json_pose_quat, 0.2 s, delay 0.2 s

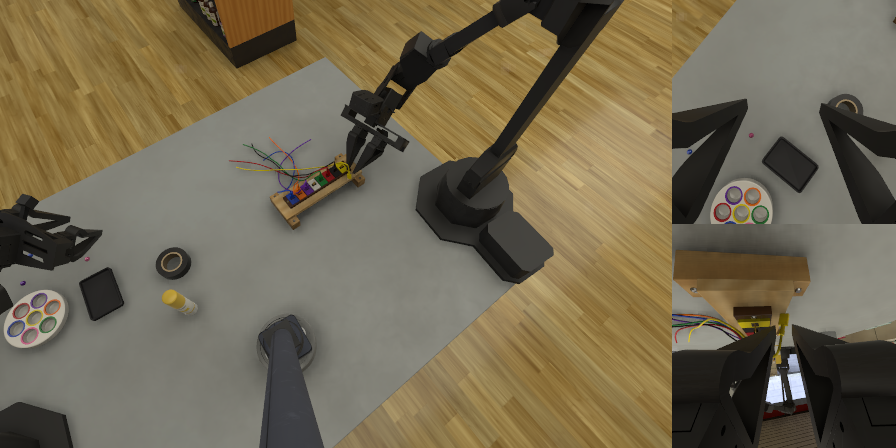R 237 -289 60, -26 74 -63, -96 -29 6, 15. L 336 207 128, 35 -44 -83, -80 -60 -2, 66. Camera -107 -33 647, 38 -24 -90, -53 -85 0
{"right": {"position": [0.237, -0.289, 0.060], "rotation": [0.236, -0.716, 0.548, 0.363], "gripper": 0.015}, "left": {"position": [0.336, 0.207, 0.128], "rotation": [0.122, 0.852, -0.433, 0.266], "gripper": 0.066}}

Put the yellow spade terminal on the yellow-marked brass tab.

{"right": {"position": [0.236, -0.288, 0.057], "rotation": [0.235, -0.714, 0.551, 0.362]}, "left": {"rotation": [0.121, 0.852, -0.433, 0.267]}}
